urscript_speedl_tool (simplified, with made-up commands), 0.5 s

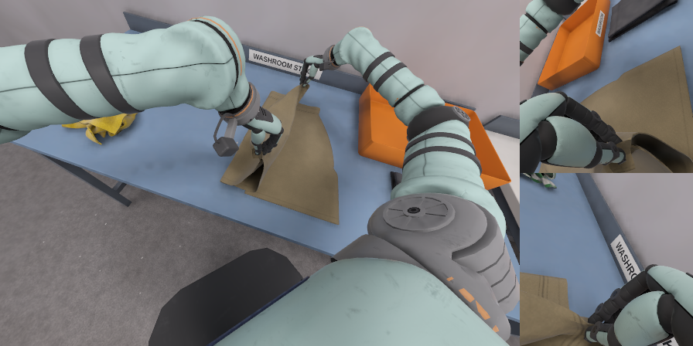R 197 363 610, -13 99 3, -46 -9 88, 0, tips 14 31 105, 18 41 105, 4 39 105. L 30 293 230, -8 100 2, -92 -7 -39, 0, tips 14 -36 105, 18 -48 106, 4 -46 106. Base. Head -29 49. Camera 1276, 9 86 51, 99 -10 0

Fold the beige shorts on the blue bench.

right: speedl(in_tool([0.042, 0.042, 0.008, 0.00, 0.00, 0.00]), a=5)
right: rq_move(255)
right: set_thumb([0.000, 0.000, 0.000])
right: set_index([0.000, 0.000, 0.000])
right: set_middle([0.000, 0.000, 0.000])
left: speedl(in_tool([0.000, 0.000, 0.000, 0.00, 0.00, 0.00]), a=5)
left: rq_move(255)
left: set_thumb([0.000, 0.000, 0.000])
left: set_index([0.000, 0.000, 0.000])
left: set_middle([0.000, 0.000, 0.000])
set_base([-0.043, -0.041, -0.003])
set_head([0.00, 0.00])
